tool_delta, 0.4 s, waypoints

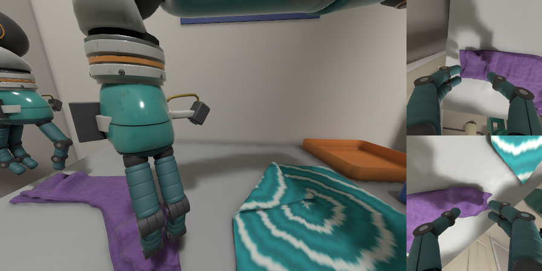R -65 139 132, 0 100 0, 60 0 -80, 51, tips 0 -34 146, 12 33 147, -12 33 146. L -341 141 256, 0 100 -1, 100 1 9, 46, tips 0 32 146, 12 -31 147, -12 -31 147. Base. Head 6 17. Camera 205, 0 29 96, 100 0 0

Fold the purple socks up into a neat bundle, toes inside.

R496493546501501499499t500500500i500500500m500500500 L501504542500501500499t500501499i500501500m500500500 B500500500
